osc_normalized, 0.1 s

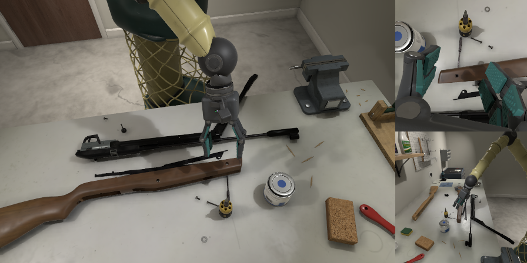R 721 -608 149, 32 -31 -90, -88 -44 -17, 71. Camera 907 -932 739, -37 45 -81, 80 60 -4

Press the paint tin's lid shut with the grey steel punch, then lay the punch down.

[0.043, -0.003, -0.032, 0.028, 0.025, 0.074, -0.27]
